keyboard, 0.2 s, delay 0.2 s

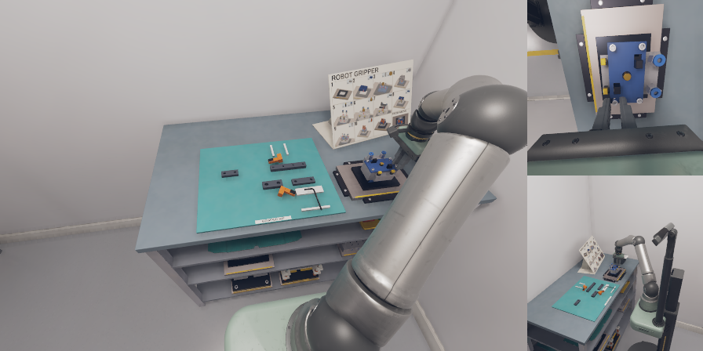R 464 553 540, 0 100 0, -18 0 98, 14. Base. Head -9 49. Camera 660, 0 75 66, 100 0 0

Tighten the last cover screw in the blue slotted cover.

> q1 x12
